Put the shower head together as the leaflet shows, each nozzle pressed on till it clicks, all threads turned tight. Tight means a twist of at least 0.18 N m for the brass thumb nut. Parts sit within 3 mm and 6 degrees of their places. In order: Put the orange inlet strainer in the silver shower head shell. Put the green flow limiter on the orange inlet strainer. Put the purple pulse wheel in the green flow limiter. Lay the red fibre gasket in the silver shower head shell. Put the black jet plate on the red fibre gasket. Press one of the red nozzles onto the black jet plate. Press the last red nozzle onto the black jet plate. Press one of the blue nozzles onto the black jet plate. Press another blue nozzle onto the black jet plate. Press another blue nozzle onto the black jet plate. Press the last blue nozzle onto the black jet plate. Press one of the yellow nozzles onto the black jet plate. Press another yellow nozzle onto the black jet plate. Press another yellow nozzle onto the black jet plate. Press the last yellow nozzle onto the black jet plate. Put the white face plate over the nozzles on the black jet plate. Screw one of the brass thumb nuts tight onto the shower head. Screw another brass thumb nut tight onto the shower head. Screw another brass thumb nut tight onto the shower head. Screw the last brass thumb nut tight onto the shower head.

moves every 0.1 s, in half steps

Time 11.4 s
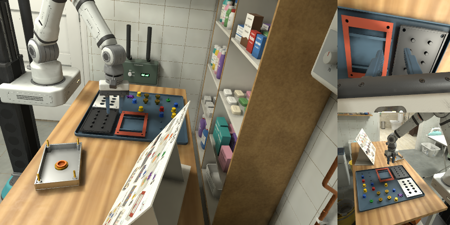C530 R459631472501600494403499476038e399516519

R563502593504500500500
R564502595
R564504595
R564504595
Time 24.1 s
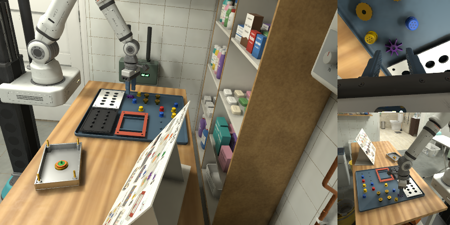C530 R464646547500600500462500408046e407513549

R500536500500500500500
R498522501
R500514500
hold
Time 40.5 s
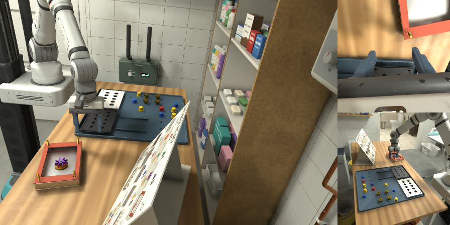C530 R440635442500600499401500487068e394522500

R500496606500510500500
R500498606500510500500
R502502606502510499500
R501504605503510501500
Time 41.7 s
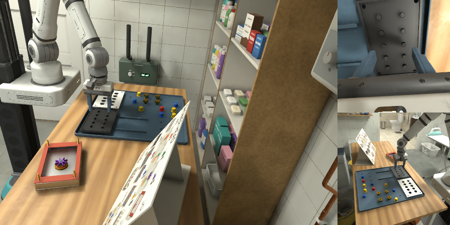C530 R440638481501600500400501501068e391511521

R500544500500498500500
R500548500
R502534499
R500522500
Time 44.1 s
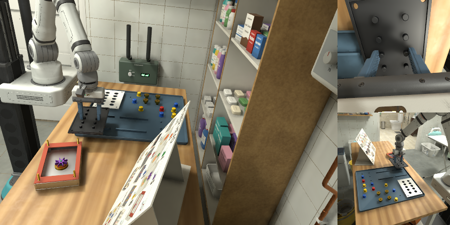C530 R435635458500600500400500492055e390514512

R479484397500490500500
R478486395500490500500
R479488397498490501500
R477490398497490499500
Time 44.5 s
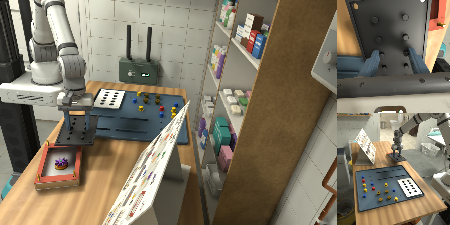C530 R431632436500600500401500484055e389520501

R477492398500490500500
R478494400500492500500
R480498403498492501500
R484506417497492499500
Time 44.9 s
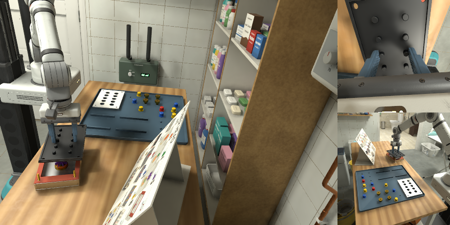C530 R426631415500600500402500478055e388528489

R487512436499494498500
R492508465
hold
R500498500498500501500
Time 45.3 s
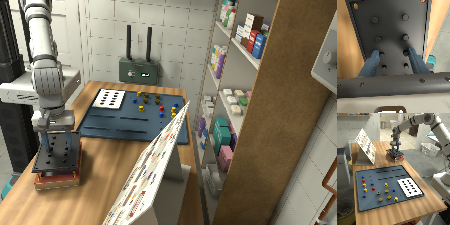C530 R425633409501600500403501476055e388533484

R500498500
hold
R500500500
R498510501
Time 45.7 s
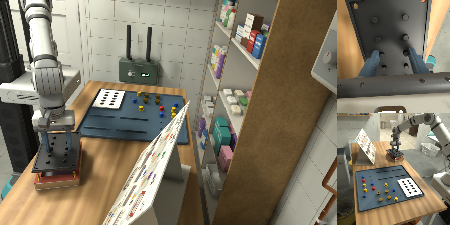C530 R425633408500600500403500476055e388533484

R498520501500498500500
R500522500
R500516500
R500518500
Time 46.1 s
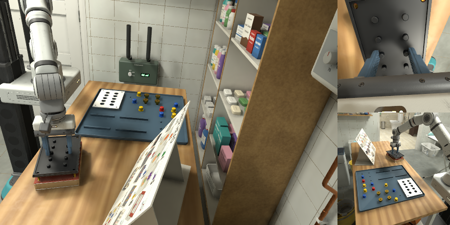C530 R425637408500600500403500475055e389535482

R500520500
R500522500
R500518500
R500514500
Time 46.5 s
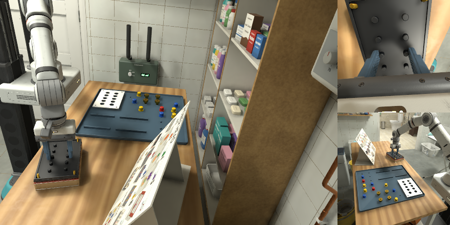C530 R425642408500600500403500475055e389537481

R500510500
hold
hold
R498502501500500500510
R498502501500500500508
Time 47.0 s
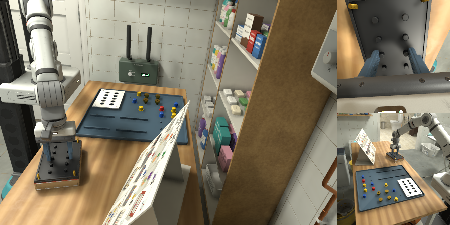C530 R425643409500600500403500475055e389537481

hold
hold
hold
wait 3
R504464503
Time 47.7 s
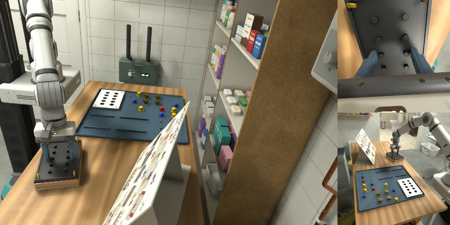C530 R425643409500600500403500475063e389537481

R512432509
R539430533
R566454557
R583474570
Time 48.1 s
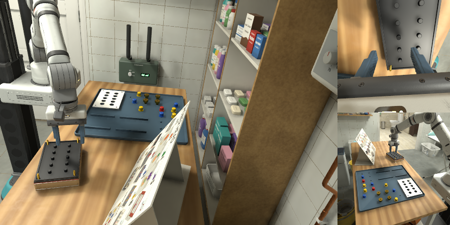C530 R435630417500600500403500475063e391531488

R585486574
R586494576
R588498575
R588500575
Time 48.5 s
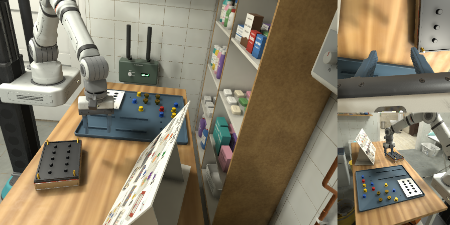C530 R453629433500600500403500475063e399528496

R586502576
R586504576
R587506573
R587508573
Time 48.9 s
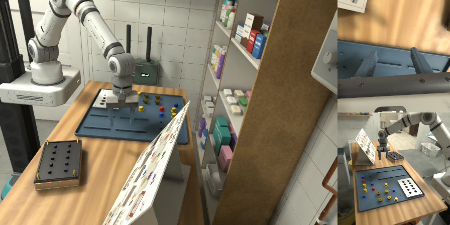C530 R471630449500600500403500475063e408529503

R588510575
R586510576
R585510574
R585512574
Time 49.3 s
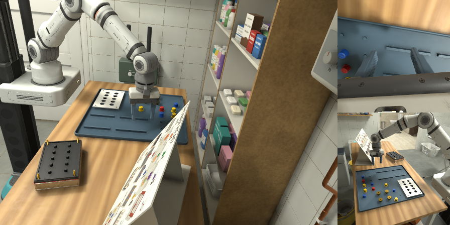C530 R489632464500600500403500475063e417533509

R587514573
R587514573
R585516574
R585518574
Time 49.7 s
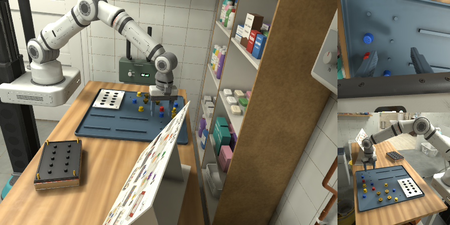C530 R507636480500600500403500475063e428540516

R580520570
R570522559
R553522546
R530514525
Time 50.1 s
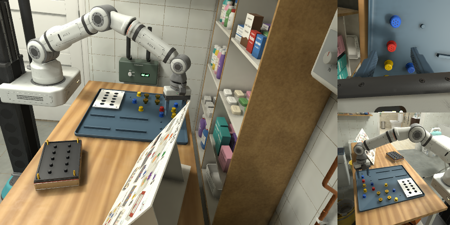C530 R521640492500600500403500475063e437550521

R509504509
hold
hold
R499524498501500502466
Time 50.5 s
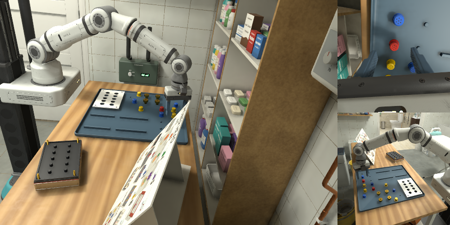C530 R521641492500600500403500475063e438551521

R497546499
R498550501
R500534500
R500522500
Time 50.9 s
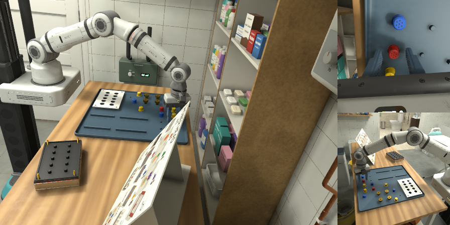C530 R521649492499600500403500475040e440555521

R499514498
R500508500
hold
hold
hold
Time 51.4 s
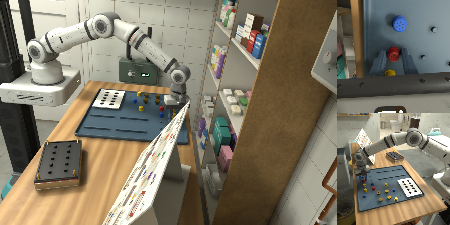C530 R521651492499600500403500475029e441556520

R498498501499500498481
hold
R500498500500500500500
hold
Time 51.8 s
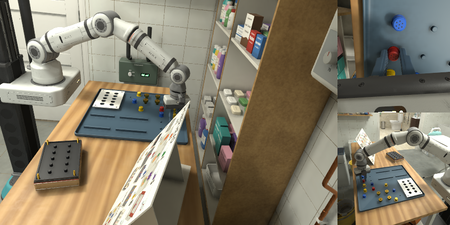C530 R521651492500600500403500475020e440556521

hold
hold
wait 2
R497466499
R493436495
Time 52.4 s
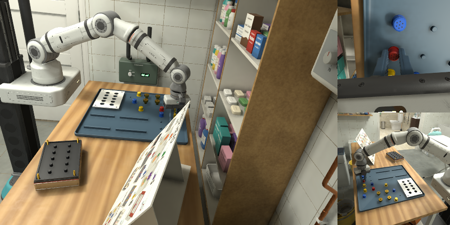C530 R521649492500600500403500475019e440555521

R468430472
R440452446
R423468428
R418478427
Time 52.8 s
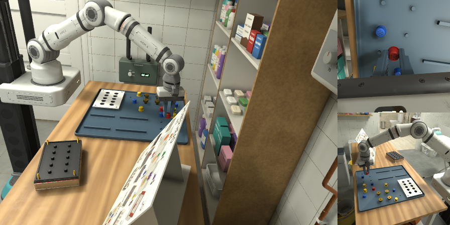C530 R511638482500600500403500475019e432544517

R418482427
R418486427
R418486427
R416488428
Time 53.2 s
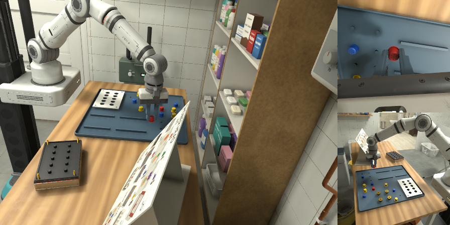C530 R493634467500600500403500475019e422536511

R418490427
R418490427
R418490427
R418492427
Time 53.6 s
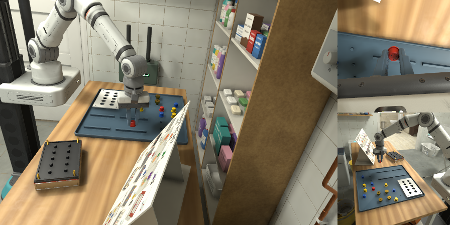C530 R476632451500600500403500475019e412531504

R418494427
R418494427
R418494427
R418496427
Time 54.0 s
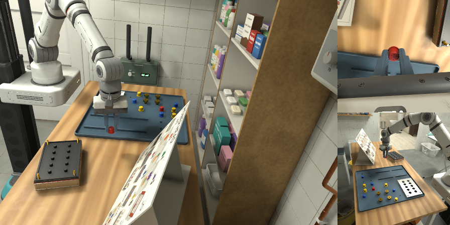C530 R459631436500600500403500475019e403530497

R417496425
R417498425
R420500428
R422502431
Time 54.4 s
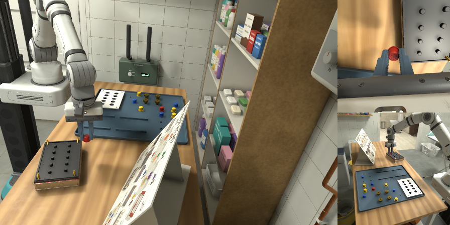C530 R441631420500600500403500475019e395531490

R435506440
R449510453
R472508474
R491502491
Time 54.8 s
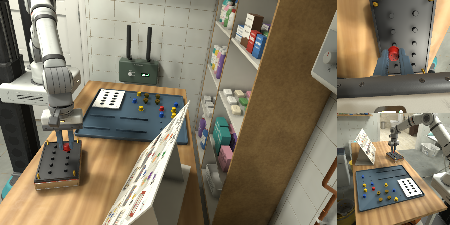C530 R430632410500600500403500475019e391534484

R498500501
hold
R500502500
R500514500
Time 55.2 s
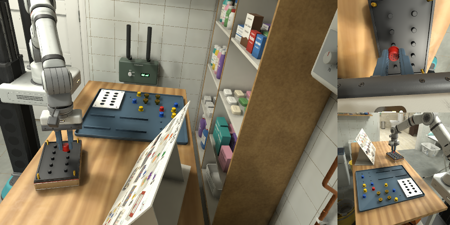C530 R430633410500600500403500475019e391534484

R501526502
R501530502
R501526502
R500520500
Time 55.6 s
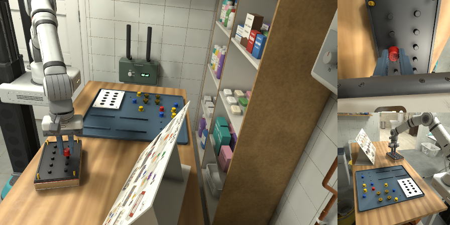C530 R430638410500600500403500475019e392536483

R500520500
R500522500
R498528501
R498532501
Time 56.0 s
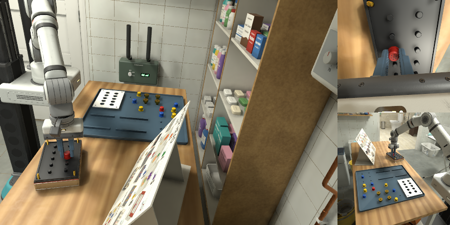C530 R430641410500600499403500475019e392537482

R498534501
R498532501
R498524501
R498512501
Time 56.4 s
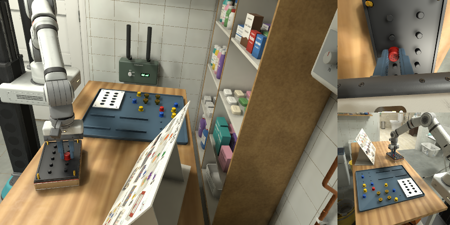C530 R430642410501600499403500475019e392538481

R498502501
R498500501
hold
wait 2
R500500500501500502510
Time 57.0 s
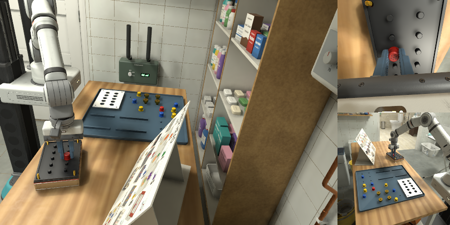C530 R430642410500600500403500475019e392537482

hold
hold
hold
hold
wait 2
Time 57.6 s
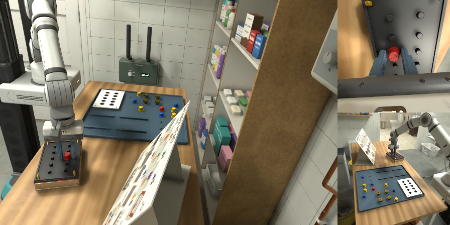C530 R430642410499600500403499475029e392538481

hold
R497466504
R500436512
R513432543
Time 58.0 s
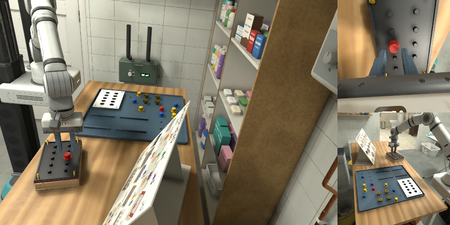C530 R430634412500600500403500475029e391534484

R530454575
R546472594
R552484597
R555494595
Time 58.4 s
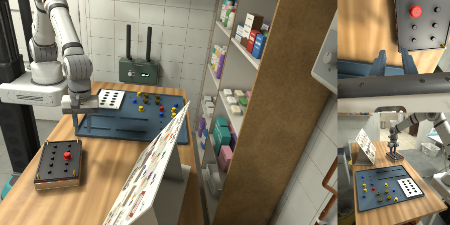C530 R440629431499600500403499475029e393525496

R559498593502500499500
R561500592
R561502592
R561504592
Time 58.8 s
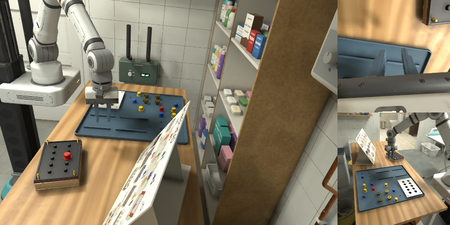C530 R452629451500600500403500475029e397521506

R561506592
R562506591
R562508591
R564510590
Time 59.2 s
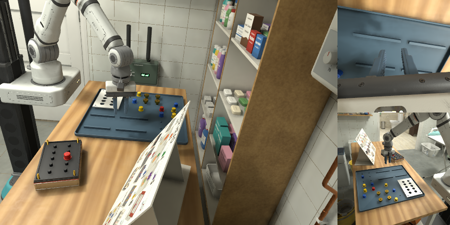C530 R466630470500600500403500475029e403519515

R564510590
R564512590
R565512587
R567512586
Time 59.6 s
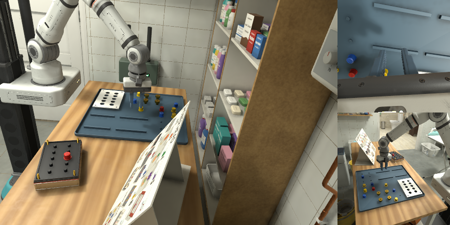C530 R479633489500600500403500475029e410521522

R567512586
R567516586
R568516585
R569518583
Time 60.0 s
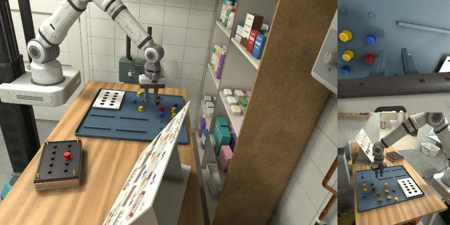C530 R494636507499600500403499475029e419525530

R568518576
R561520560
R551520542
R531512522
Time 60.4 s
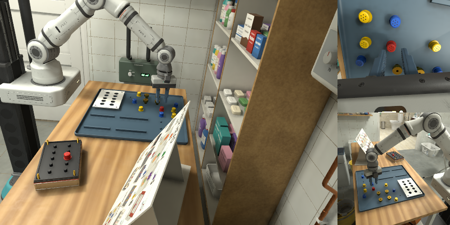C530 R506640519499600500403499475029e428532535

R511504508
hold
hold
hold
hold
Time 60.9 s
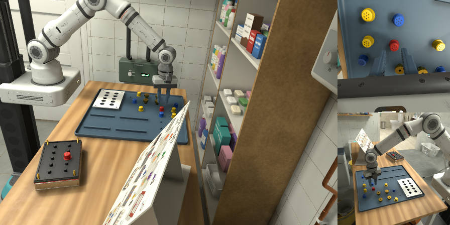C530 R506640519500600500403500475029e429533535

R498522501
R498546501
R498550501
R500536500
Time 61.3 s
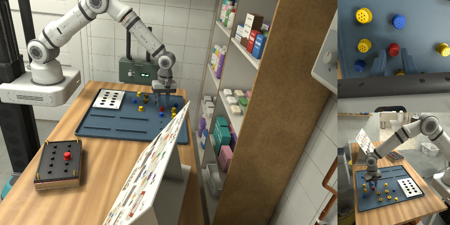C530 R506648519500600500403500475029e431536535

R500520500499500498500
R500514500
hold
hold
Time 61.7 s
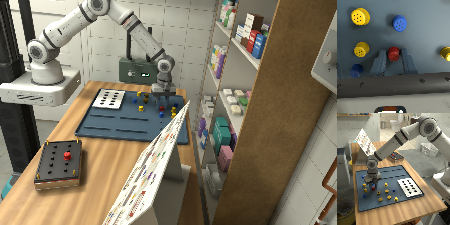C530 R506651519500600500403500475029e433537535

hold
R500500500500500500481
hold
hold
